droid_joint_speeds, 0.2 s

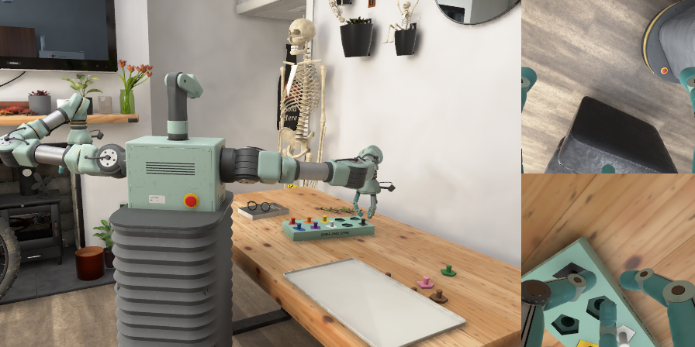R joints 64 75 -56 61 -139 116 -12, 418 -668 103, 0 -1 -100, -74 67 0, 28, tips 0 -22 147, 19 11 146, -20 11 147. L joints 157 89 -123 122 -145 166 -128, 277 458 287, 0 0 -100, 0 -100 0, 142, tips 0 82 147, 71 -41 147, -71 -41 147. Torso joints 305. Base. Camera -1244 -363 609, 98 8 -21, 8 -100 2

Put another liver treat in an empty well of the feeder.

[-0.66, 0.76, 0.08, 0.79, 0.85, -0.58, 0.65, 0.80, 0.000, 0.000, 0.000, 0.000, 0.000, 0.000, 0.000, 0.000, 0.000, -0.01, 0.00, 0.00, -0.01, 0.02, -0.03, 0.02, 0.00, 0.000, 0.000, 0.000, 0.000, 0.000, 0.000, 0.000, 0.000, 0.000, 0.000, 0.000, 0.000, 0.00]
